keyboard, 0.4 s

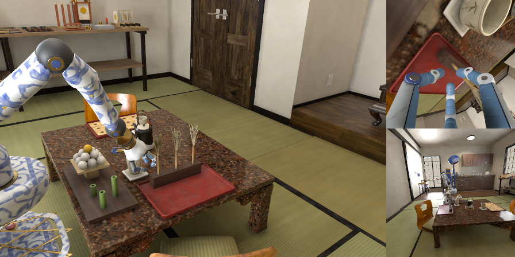R -177 645 1077, 36 84 40, 57 -54 62, 27, tips 0 -22 146, 19 11 147, -19 11 147. Base. Camera 1099, 1 40 91, 100 -2 0

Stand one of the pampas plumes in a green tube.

> d8 f5 w7 x1
